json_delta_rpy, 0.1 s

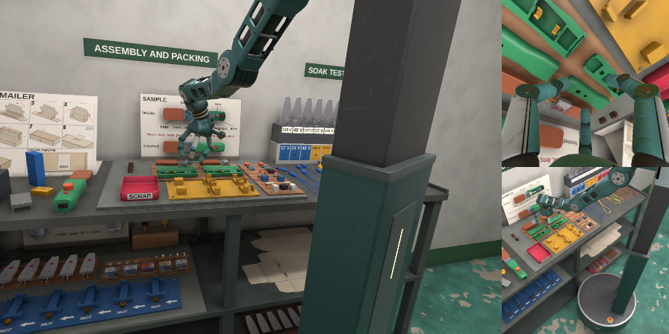R 582 -82 80, 16 17 -97, 18 96 20, 67, tips 0 -37 153, 39 22 153, -39 22 153. Base. Camera -313 537 357, 67 -70 -27, -70 -71 8

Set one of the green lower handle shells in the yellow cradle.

{"arm": {"position": {"x": -14.1, "y": -19.3, "z": -4.9}, "rotation": {"roll": -2.1, "pitch": 1.5, "yaw": 2.8}}}
